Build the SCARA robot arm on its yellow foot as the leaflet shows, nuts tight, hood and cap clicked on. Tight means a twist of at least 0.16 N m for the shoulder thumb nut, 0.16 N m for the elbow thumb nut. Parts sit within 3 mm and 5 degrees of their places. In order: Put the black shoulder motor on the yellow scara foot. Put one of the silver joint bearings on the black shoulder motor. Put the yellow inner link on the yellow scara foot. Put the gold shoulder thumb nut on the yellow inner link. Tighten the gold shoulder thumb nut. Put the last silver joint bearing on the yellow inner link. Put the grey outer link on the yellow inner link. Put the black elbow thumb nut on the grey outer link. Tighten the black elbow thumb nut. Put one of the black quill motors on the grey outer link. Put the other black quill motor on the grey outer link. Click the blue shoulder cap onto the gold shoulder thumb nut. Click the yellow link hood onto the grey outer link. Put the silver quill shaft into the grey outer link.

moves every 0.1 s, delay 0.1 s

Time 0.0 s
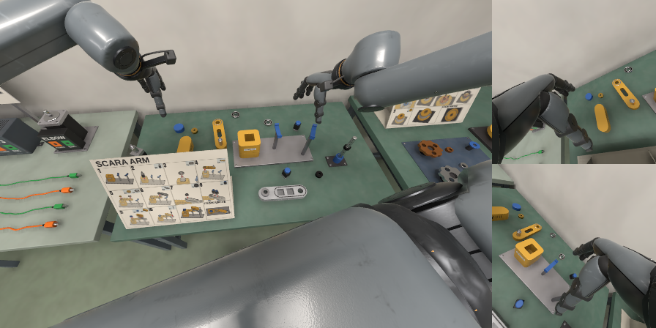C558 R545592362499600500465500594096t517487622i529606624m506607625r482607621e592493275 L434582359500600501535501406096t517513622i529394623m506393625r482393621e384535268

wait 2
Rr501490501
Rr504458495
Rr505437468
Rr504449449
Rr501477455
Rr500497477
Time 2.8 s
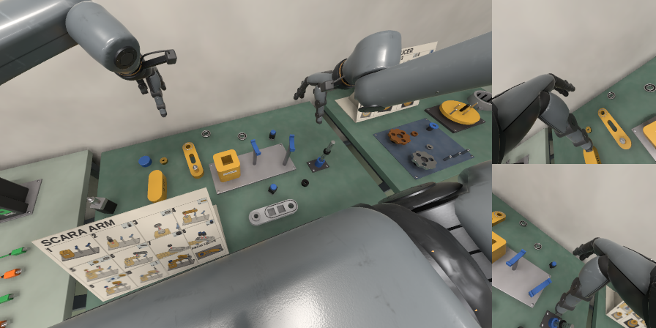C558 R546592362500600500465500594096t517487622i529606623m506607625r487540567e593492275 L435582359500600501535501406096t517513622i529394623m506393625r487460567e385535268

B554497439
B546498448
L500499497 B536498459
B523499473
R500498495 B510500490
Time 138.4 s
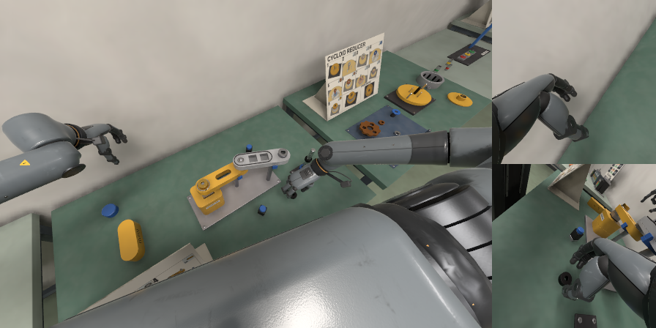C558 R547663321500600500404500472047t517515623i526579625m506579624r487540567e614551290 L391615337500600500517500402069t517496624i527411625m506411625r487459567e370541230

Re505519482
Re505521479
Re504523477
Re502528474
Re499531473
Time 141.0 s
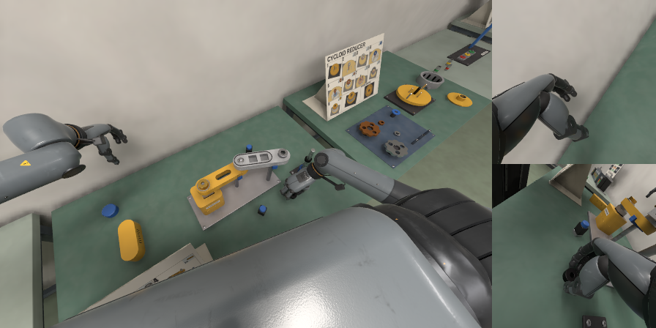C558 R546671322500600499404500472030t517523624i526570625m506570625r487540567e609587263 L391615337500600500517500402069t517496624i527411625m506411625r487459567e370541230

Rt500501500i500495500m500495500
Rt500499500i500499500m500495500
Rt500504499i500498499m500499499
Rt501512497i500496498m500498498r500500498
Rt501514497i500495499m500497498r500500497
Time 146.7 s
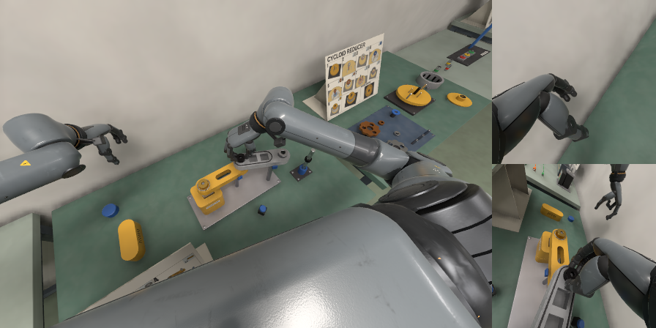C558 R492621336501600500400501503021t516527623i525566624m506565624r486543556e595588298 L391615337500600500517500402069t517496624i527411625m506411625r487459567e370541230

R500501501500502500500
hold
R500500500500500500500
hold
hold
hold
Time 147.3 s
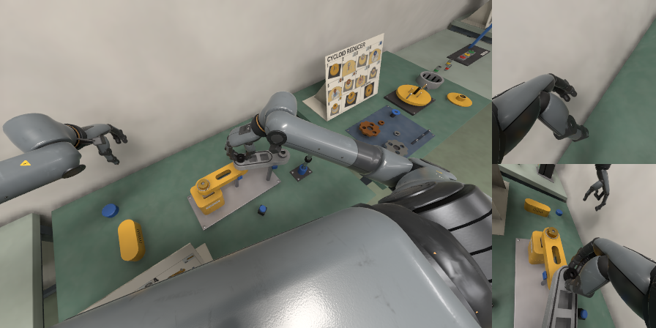C558 R492621335500600499401500513021t516527623i525566624m506565624r486543556e596589296 L391615337500600500517500402069t517496624i527411625m506411625r487459567e370541230

Rt504523493i499488497m500489496
Rt502510498i500495499m500495499
Rt500499500i500501500m500501500
hold
Rt500499500i500502500m500502500
Rt500498500i500502500m500502500
Rt500496500i500504500m500504500r500500501
Rt500490500i501509500m500510500r500499505
Rt500492500i501507500
Rt500495500r500499505
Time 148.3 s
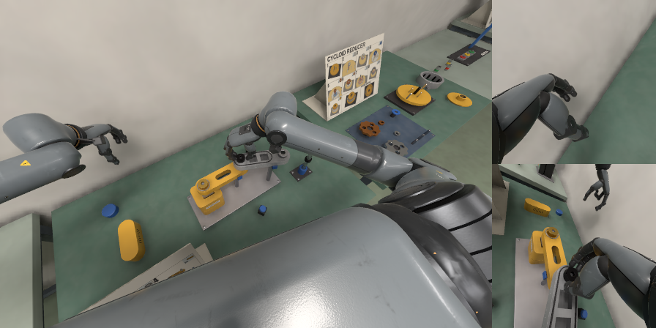C558 R492621335500600499401500514035t516521624i526572625m506571625r486543558e596589296 L391615337500600500517500402069t517496624i527411625m506411625r487459567e370541230

Rr500499505
Rt501500500r500499504
Rr500499504
R495501501
R489502503501499500500
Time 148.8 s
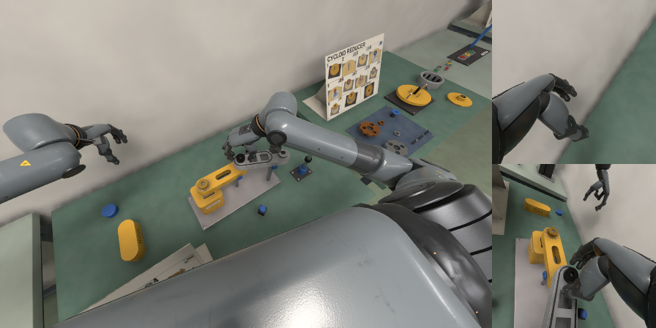C558 R492621335500600499401500514044t517516624i526577625m506577625r487541565e595589296 L391615337500600500517500402069t517496624i527411625m506411625r487459567e370541230

R486502497501497500500
R486501488500495500500
R483500487500493501500t500504500
R478499494500492501500t501508500
R479499505500492500500t501509500
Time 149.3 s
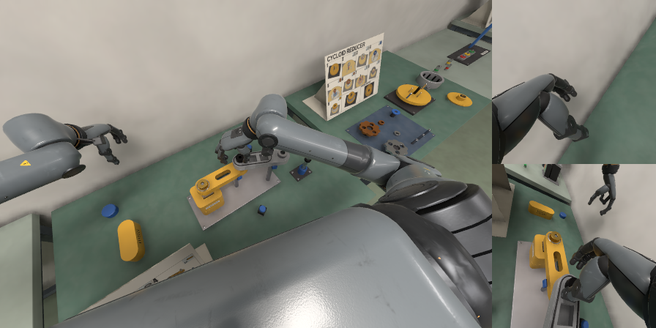C558 R485622332500600500400500507051t517510624i526577625m506577625r487541567e590591299 L391615337499600500517500402069t517496624i527411625m506411625r487459567e370541230

R484499516500492500500t498512499 L498501500
R495499523500493501500t495510499
R507500526501493501500 L500501503
R518501514500492501500t494500499
R524500500500492500500t496496500
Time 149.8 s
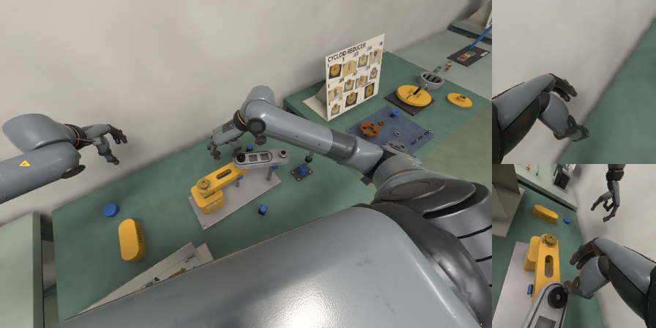C558 R481621339500600500400500493036t518524623i526577625m506577625r487541567e585590306 L391615337500600500517500402069t517496624i527411625m506411625r487459567e371541230

R521499487500492500500t499494500
R513499479500492500500t502494501
R502499477500493500500t503495501
R493500477499493500500t505499501
R484500484499493500500t506503500
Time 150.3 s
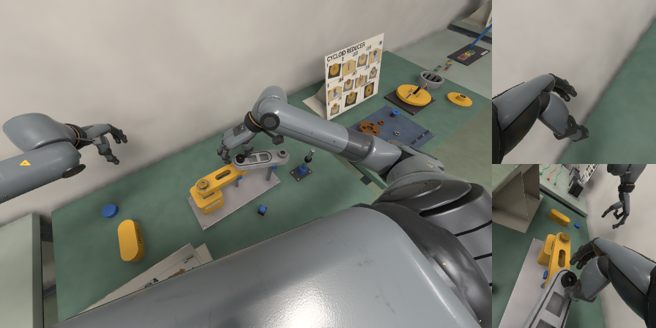C558 R488621334500600501402500479048t512513623i526577625m506577625r487541567e591587303 L391615337500600500517500402069t517496624i527411625m506411625r487459567e370541230

R478500493500493500500t505507500
R478499504500492500500t502510500 L498501499
R482499514500492500500t498511500
R492499522500493501500t495509499
R505500526500493501500t490503499
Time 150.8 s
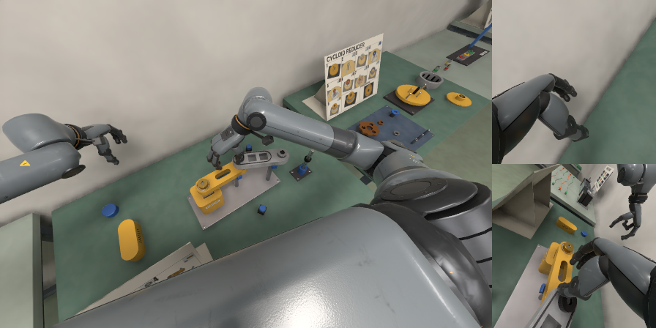C558 R480621331500600500406500466042t526518624i526577625m506577625r487541567e583588309 L391614337499600500517500402069t517496624i527411625m506411625r487459567e370541230

R517501517500492500500t492497500 L502500503
R525501504500492500500t494493501 L503499501
R523500491500493500500t497490501
R517500481500493500500t500491501 L502499499
R506500476500493500500t504494501 L500499499
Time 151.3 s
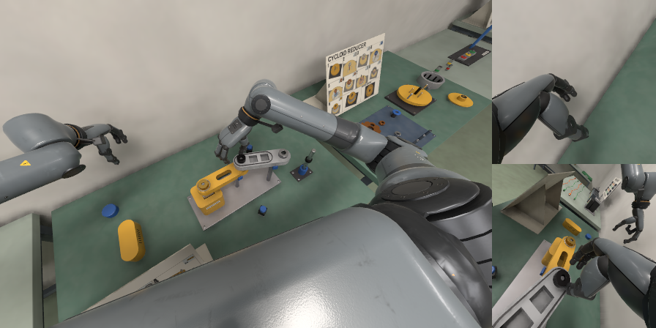C558 R487621336500600500411500454041t511520623i526577625m506577625r487541567e586585308 L391615337500600500517500402069t517496624i527411625m506411625r487459567e370541229

R495500477500493500500t506499501
R486500483499492500500t506504500
R479500492499492500500t504508500
R477500503500492500500t501512500 L498501499
R480499513500492500500t497512499
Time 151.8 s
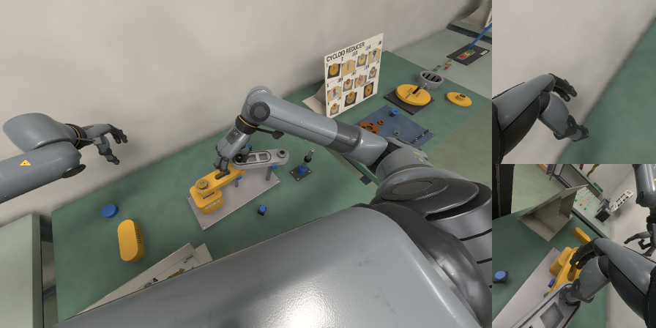C558 R485622327500600499419500442053t521508624i526577625m506577625r487541567e584586310 L391614337499600500517500402069t517496624i527411625m506411625r487459567e370541230

R490499521500492501500t494509499
R502500526501492501500t492501500
R515501518500493500500t491495501
R525501506500493500500t492491501 L503499502
R526501493500493500500t495489501
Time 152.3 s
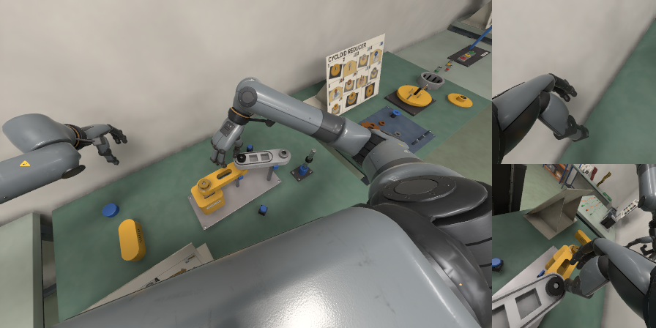C558 R484621334500600499427499432033t517527622i526577625m506577625r487541567e579585314 L391615337500600500517500402069t517496624i527411625m506411625r487459567e371541229

R521500484500493500500t500489501 L503498500
R510500478500493499500t505494501
R498500477500492499500t508500501
R487500482500492500500t507505501 L498500498
R479500490499493500500t505510500
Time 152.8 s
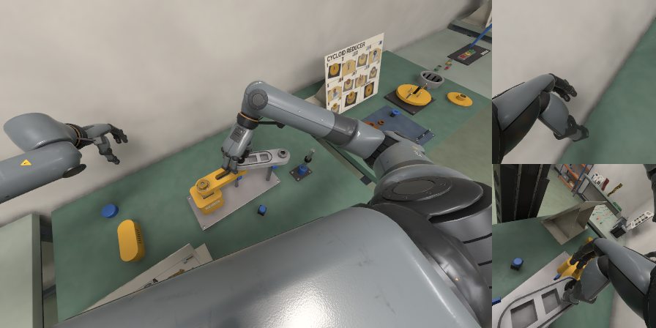C558 R491621328500600500437500422054t513506623i526577625m506577625r487541567e583584312 L391615337499600500517500402069t517496624i527411625m506411625r487459567e370541230

R476500501499493500500t501514500 L498501499
R477499510500492501500t497518499 L497501499
R484499516500491501500t493521499
R493499521500491502500t486523499
R501499517500490502500t481520499 L494503501
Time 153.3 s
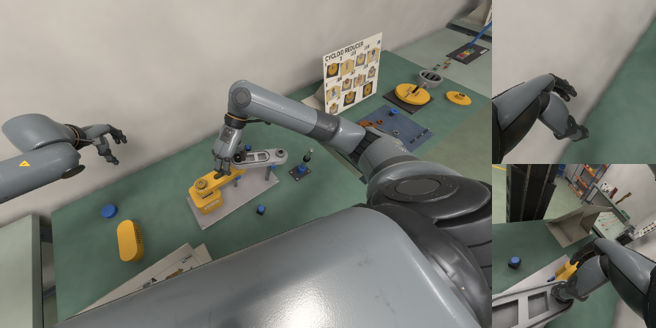C558 R484622329501600499447500415053t536508623i526577625m506577625r487541567e572585317 L390614337499600500517500402069t517496624i527411625m506411625r487459567e368541230

R508500511501490501500t477514499
R511500502501490501500t476507499 L496503502
R511499493500491501500t478501499 L498502502
R504499485500491501500t481496499 L500501502
R496499481500491500500t484495499 L501501502
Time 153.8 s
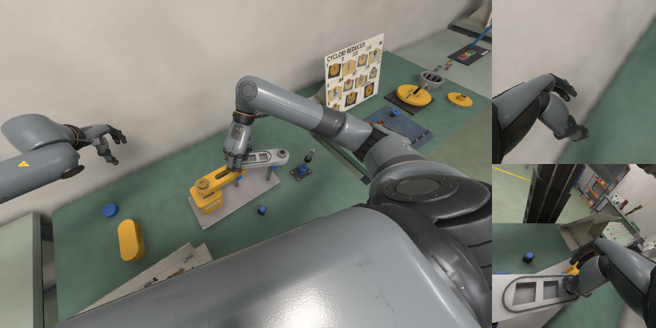C558 R493622329500600500461500408034t518526622i526577625m506577625r487541567e578583315 L390615337499600500517500402069t517496624i527411625m506411625r487459567e370541229

R485499483500492500500t487497499
R477499489500492501500
R473499499500491501500t489508498
R471500508500490501500t486512498 L495502500
R476500517t482513498e478493514 L493503500
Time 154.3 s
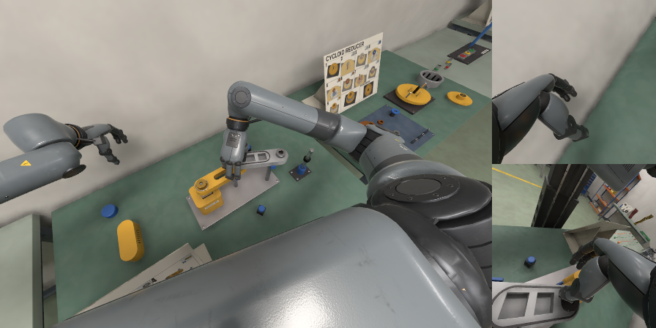C558 R489622325501600500471500404051t523509624i526577625m506577625r487541567e572584318 L390614337499600500517500402069t517496624i527411625m506411625r487459567e368541230

R484500522499494502500t480511498e488485514 L492504500
R493500520e498487509 L492504500
R500500513t476499499e505493502
R505500504501497502500t477492500
R507499496t479486501 L497502503
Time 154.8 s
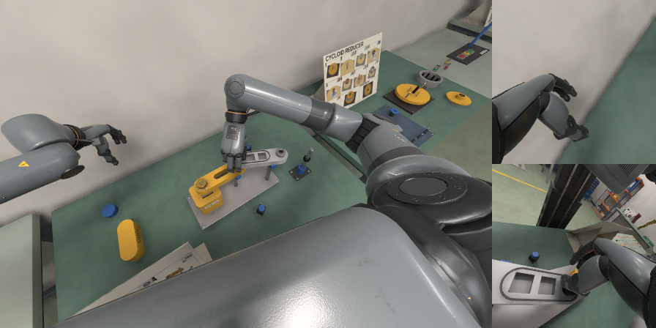C558 R492622331501600499476499403029t525531621i526577625m506577625r487541567e574579321 L390614337499600500517500402069t517496624i527411625m506411625r487459567e369541230

R502499489t479484500
R495499484t483483500 L500501503
R485499486t486486499
R477499491 L499501501
R471499500500499501500t488498498
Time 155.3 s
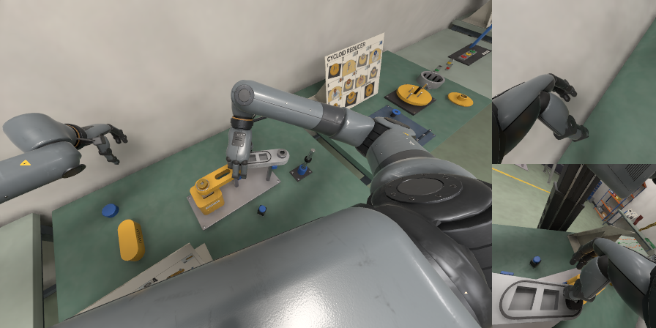C558 R493622325501600499477500403049t515512624i526577625m506577625r487541567e576579319 L391614337499600500517500402069t517496624i527411625m506411625r487459567e369541230

R468499510t485503498 L495503500
R475500518t480506498
R483500524t478504499 L492504501
R492500522t475501499 L492504501
R500500517501495502500t475494499
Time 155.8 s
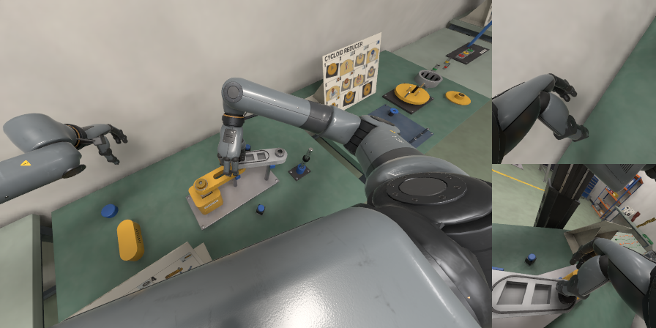C558 R488622329502600499474499403040t531520623i526577625m506577625r487541567e569580322 L390614337499600500517500402069t517496624i527411625m506411625r487459567e368541231

R501500518t475488500 L494504503
R499500521t477482500
R496500519t477477500 L498503504
R494501510t479482498 L499503504
R498500502500499500500t504499500 L499501502
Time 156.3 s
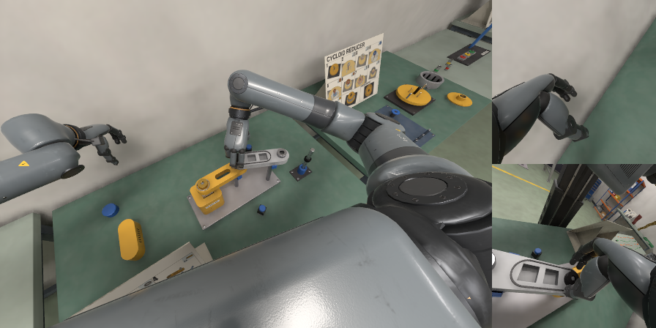C558 R492621335500600500477500403047t508513623i526577625m506577625r487541567e572579322 L390614337499600500517500402069t517496624i527411625m506411625r487459567e369541230

R502498498t512506501 L502498499
Rt513508501 L504497499
R503500500 L503499501
R500501502500501500500 L500501502
Rt501504500i500495500m500495500
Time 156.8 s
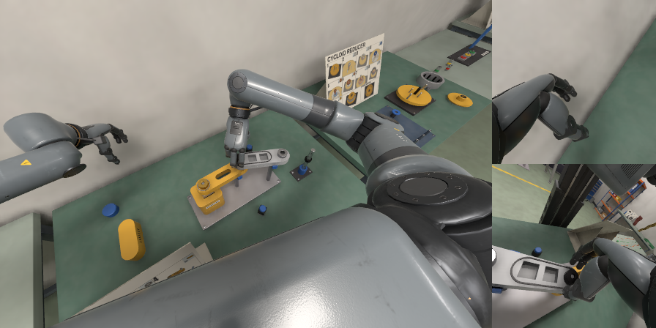C558 R492621336500600500478500402045t516515623i526577625m506577625r487541567e572578322 L391614338499600500517500402069t517496624i527411625m506411625r487459567e370541230

R498500500500500500500t500504500 L498501499
Rt500504500i499495500m500495500 L499499497
Rt500504500i499494500m500495500 L500499498
Ri499494500m500495500
R500500500t500503500i499494500m500495500
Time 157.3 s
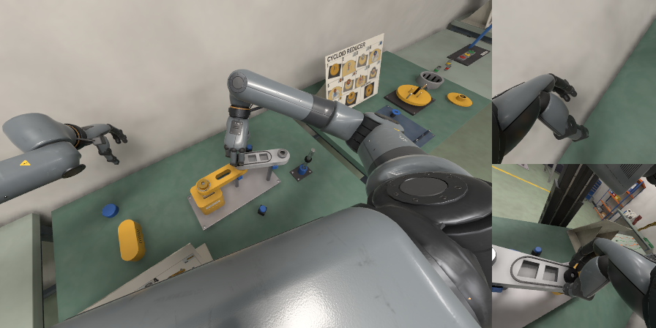C558 R492622336500600500477500403034t517520623i526570625m506571625r487541567e573579322 L391615337500600500517500402069t517496624i527411625m506411625r487459567e370541230

Rt500504500i499494500m500495500
Ri500499500m500499500
Rt500504500
Ri500495499m500497499
Rt502518495i499486496m500489496r500500498
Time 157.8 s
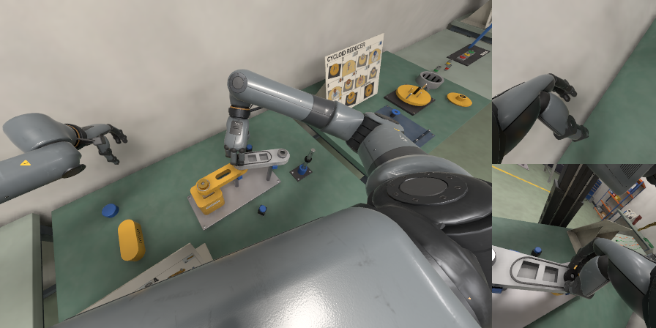C558 R492621336500600500477500403026t517524624i525566625m506568625r487541567e573579322 L391615337500600500517500402069t517496624i527411625m506411625r487459567e370541230

Rt503532488i498479493m500482492r500500497
Rt504538484i498477491m500480491
Rr500500497
Rt505537484i498478491m500479491r500500497
hold
Rr500500497
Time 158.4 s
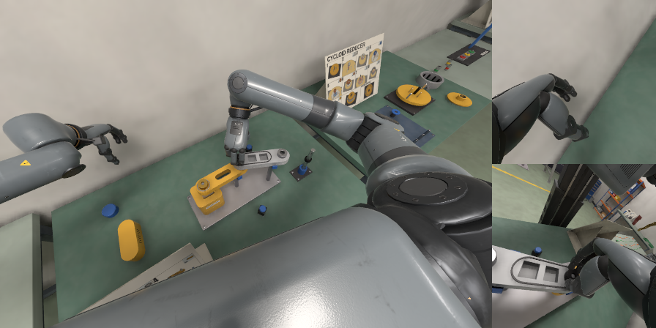C558 R492622336500600500477499403021t517527623i525563625m506566624r487541562e573579321 L391615337500600500517500402069t517496624i527411625m506411625r487459567e370541230

R499500501500501500500
R499500500500505500500
R499500500500509500500r500501498
R499500500500511500500
R499500501500512500500
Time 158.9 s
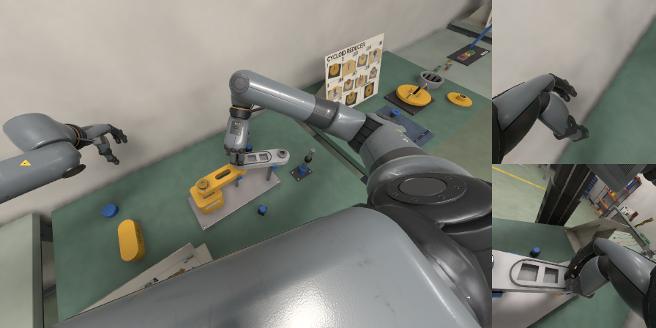C558 R492622335500600499471499404021t517527623i525563625m506565625r487541559e574579321 L391615337500600500517500402069t517496624i527411625m506411625r487459567e370541230

R499500501501513500500t505538483r500501498
R499500501501514500500
R499500501500514500500
R499500501500515500500
R499500501500516500500
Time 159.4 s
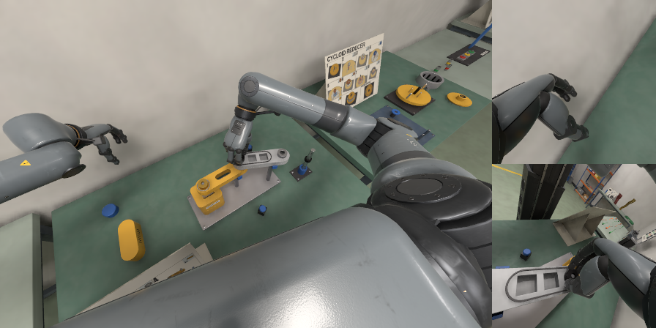C558 R492622335500600500449500414021t517527623i525563625m506565625r486542556e579579318 L391615337500600500517500402069t517496624i527411625m506411625r487459567e370541230

R499500501500517500500
R499500501500517500500
R499500501500518500500
R499500501500519500500
R500500501501519500500e515496490
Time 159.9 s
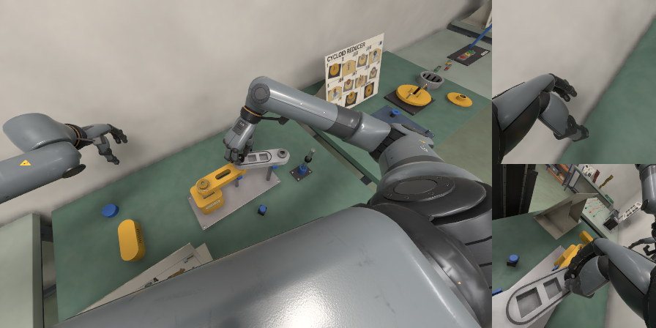C558 R492621335500600499426499433021t517527623i525563625m506565625r486542556e586580313 L391615337500600500517500402069t517496624i527411625m506411625r487459567e370541230

R500500502501520500500
R500500502500520500500
R500500502500519500500
R500500503501517499500
R500500503501513499500
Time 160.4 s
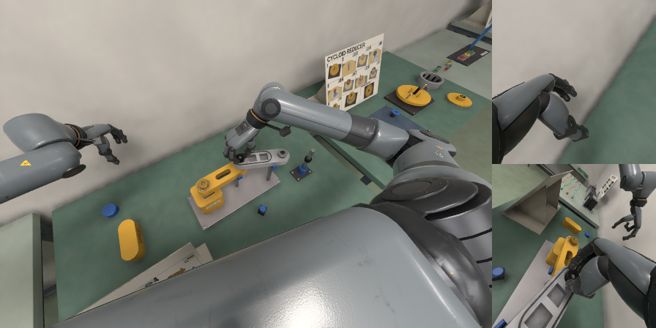C558 R492621335499600500406499465020t514527623i525562625m506566625r486542556e594579307 L391615337500600500517500402069t517496624i527411625m506411625r487459567e370541230

R500501503500509500500
R500501503500508500500
R500500501500498500500
hold
Rt510538483i498480492m500478489
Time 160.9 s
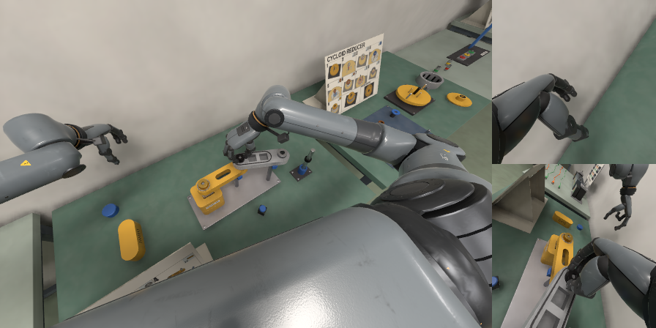C558 R492621335499600500403499474020t514527623i525561625m506566625r486542556e595579306 L391615337500600500517500402069t517496624i527411625m506411625r487459567e370541230

hold
hold
R500500503501503499500t508540481
R500500504501506499500
hold
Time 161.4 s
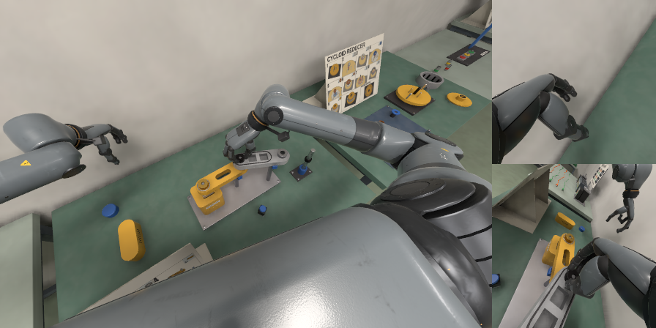C558 R492621335500600500403500474020t516527623i525561625m506565625r486542556e595578306 L391615337500600500517500402069t517496624i527411625m506411625r487459567e370541230

R501500503500503500500
hold
hold
R500501502t507531488i499484494m500482492 L500487500500501500500t500497500i500502500m500503500
R500501500t502511497i500494498m500494498 L501472500500503500500t500491500i499507500m500508500
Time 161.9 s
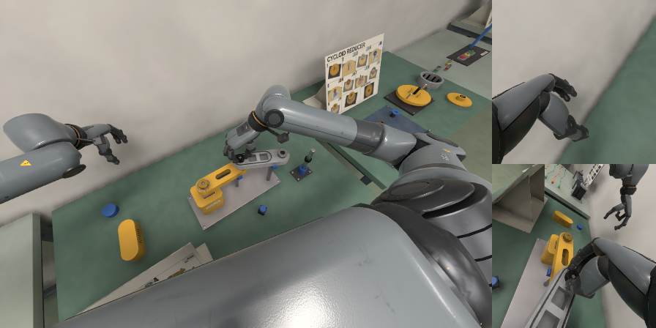C558 R492621335500600500403500477020t515527623i525561625m506566625r486542556e595578306 L391615337500600500517500402069t517496624i527411625m506411625r487459567e370541230

R500501500500500499500t500499500i500501500m500501500 L507458500500504500500t500488500i499511500m500512500
R500499501i500502500 L515453500500505500500t500499500i500499500m500501500
R500495501t501499500i500502500m500502500 L527456500500505500500t500489499i500504499m500505499r500500499
R501489500t500499500i500502500m500502500 L539464500499505500500t499500500i500503500m500503500r500501500
R501480501t500496500i501506500m500505500r500499502 L549476500499505500500t500497500
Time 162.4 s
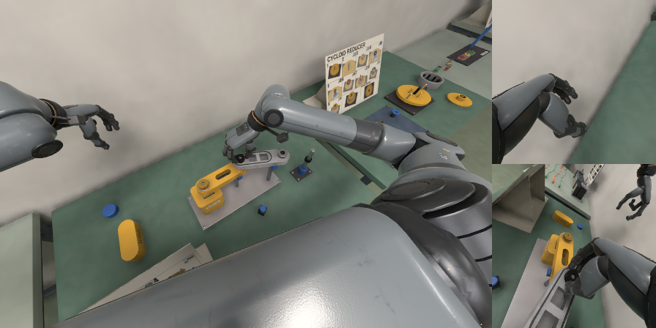C558 R492621335501600500403501476026t515524623i525564625m506568625r486542556e595578306 L397595337500600501510501401053t517487624i527417625m506419624r487459567e371533227

R502474505t501492500i501512500m500510500r500499505 L554486500500505500500t500495500i500503500m500503500e502500521
R510482522m500507500r500500506 L555494500500505500500t501480497i499509499m500508498r500500498e502502524
R518494539t501496500r500499506 L555498500500505500500t500498500i500503500m500502500r500499500e503505528
R522501547t501499500r500499505 L556500499499505499500t500506500i500499500m500498500e505506531
R522503549500500501500r500499504 L557500498499506499500t500511501m500495501
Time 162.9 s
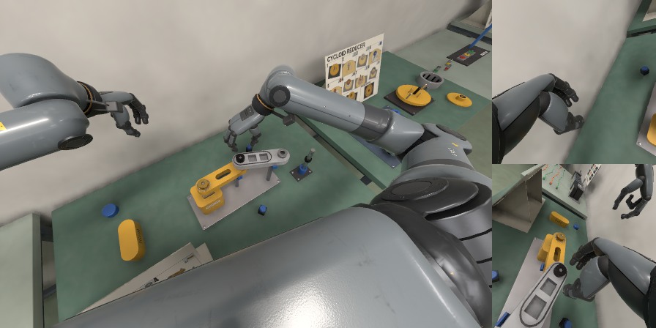C558 R496612344501600500403501477043t516517623i526576625m506577625r487542562e595574309 L425587337499600500501500400029t517472622i526427624m506428623r487460566e372534239

R523504549 L556500495500506500500
R523503548 L555500491500505500500
R522503546 L554500487500505500500
R520503544 L554500484500505500500
R517503536 L552500481500505500500e517502532
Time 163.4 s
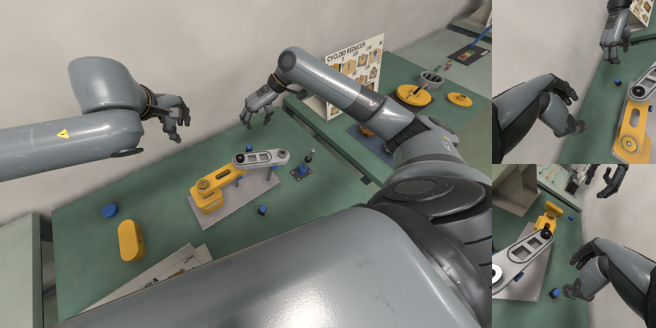C558 R509614372500600500403500477043t517517623i526576625m506577625r487541566e588573315 L458587332499600500491500400044t517483623i526423625m506423624r487459567e379538260

R512502526 L551500479500505499500
R507500514 L550500475500505499500
L549500472500506500500
L548500470500506500500
L548502471500505500500e533501532
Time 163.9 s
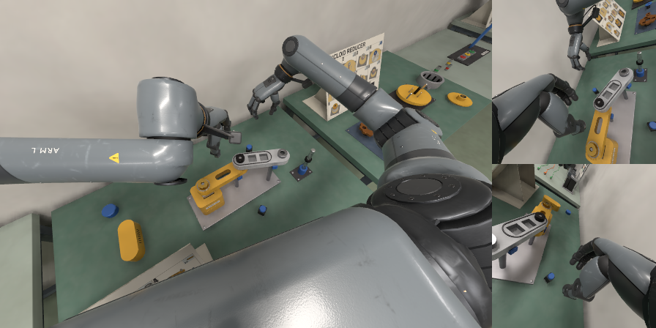C558 R513615381500600500403500477043t517517623i526576625m506577625r487541566e585572317 L485587320500600500481500402044t517483623i526423625m506423624r487459567e392540277

L547508472500505500500e535501531
L545516473500505500500e539506528
Re500504500 L539527476500505500500e536514522
Re499502500 L532537480499505499500e530520516
L522545486499505499500e520524509
